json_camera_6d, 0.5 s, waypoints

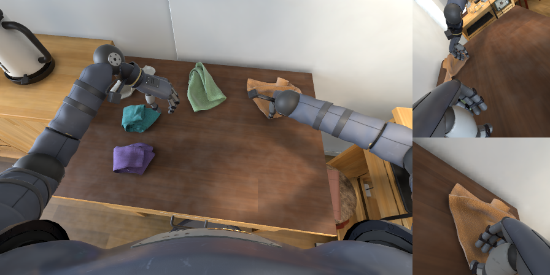R 253 -99 779, 1 45 89, 36 -83 42, 22, tips 15 28 125, 21 66 126, 4 64 126, -12 65 122, -28 66 109. L -140 -94 677, 0 47 88, -100 3 -2, 23, tips 15 -28 125, 21 -65 125, 4 -65 125, -13 -66 122, -28 -68 109. Base. Head 0 62. Camera 1458, 0 -47 -88
{"right": {"position": [0.253, -0.099, 0.779], "rotation": [-0.934, -0.316, 0.168, 0.358, -0.835, 0.418], "gripper": 0.022, "thumb": [0.015, 0.028, 0.125], "index": [0.021, 0.066, 0.126], "middle": [0.004, 0.064, 0.126], "ring": [-0.012, 0.065, 0.122], "little": [-0.028, 0.066, 0.109]}, "left": {"position": [-0.140, -0.094, 0.677], "rotation": [0.031, 0.882, -0.471, -1.000, 0.027, -0.015], "gripper": 0.023, "thumb": [0.015, -0.028, 0.125], "index": [0.021, -0.065, 0.125], "middle": [0.004, -0.065, 0.125], "ring": [-0.013, -0.066, 0.122], "little": [-0.028, -0.068, 0.109]}, "base": [0.000, 0.000, 0.000], "head": [0.000, 1.082]}

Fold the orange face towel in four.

{"right": {"position": [0.256, -0.105, 0.786], "rotation": [-0.937, -0.308, 0.164, 0.349, -0.837, 0.421], "gripper": 0.001, "thumb": [0.015, 0.038, 0.125], "index": [0.021, 0.054, 0.126], "middle": [0.004, 0.053, 0.126], "ring": [-0.012, 0.055, 0.122], "little": [-0.028, 0.056, 0.109]}, "left": {"position": [-0.140, -0.095, 0.678], "rotation": [0.031, 0.881, -0.472, -1.000, 0.027, -0.016], "gripper": 0.024, "thumb": [0.015, -0.028, 0.125], "index": [0.021, -0.066, 0.126], "middle": [0.004, -0.066, 0.125], "ring": [-0.012, -0.066, 0.121], "little": [-0.028, -0.068, 0.109]}, "base": [0.000, 0.000, 0.000], "head": [0.000, 1.076]}
